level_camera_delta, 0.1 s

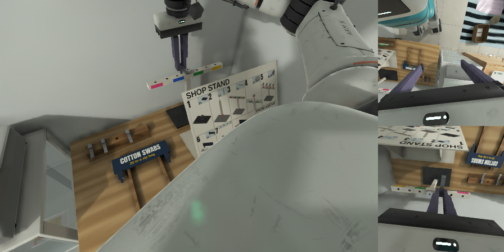R -30 293 532, 0 99 11, -90 4 -42, 13. L -307 112 -21, 0 100 0, -70 0 -72, 128. Base. Head -46 50. Camera 574, 0 76 65, 100 0 0

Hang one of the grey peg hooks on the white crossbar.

R538501537503500504487 L500500500500500500500 B500500500
